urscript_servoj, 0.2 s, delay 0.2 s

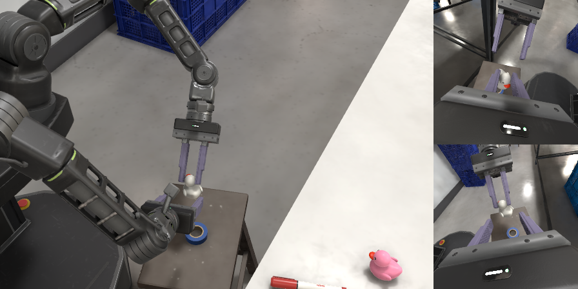R joints -28 73 -23 79 -107 -64 40, 496 173 679, -23 80 -56, 96 29 2, 70. L joints 83 60 57 107 -24 42 -97, 470 245 670, 24 -74 -63, -95 -30 -1, 30. Torso joints 429. Camera 941 -417 1623, -35 60 -72, 87 49 -2
servoj([-0.4915, 1.2734, -0.4098, 1.3875, -1.8634, -1.1137, 0.6905]) # right
rq_move(93) # right
servoj([1.4459, 1.0529, 1.0017, 1.8604, -0.4179, 0.7416, -1.6944]) # left
rq_move(186) # left
set_torso([0.429])

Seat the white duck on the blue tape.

servoj([-0.4926, 1.2786, -0.4106, 1.3798, -1.8681, -1.1173, 0.6950]) # right
servoj([1.4507, 1.0508, 0.9981, 1.8753, -0.4204, 0.7302, -1.6935]) # left
rq_move(254) # left
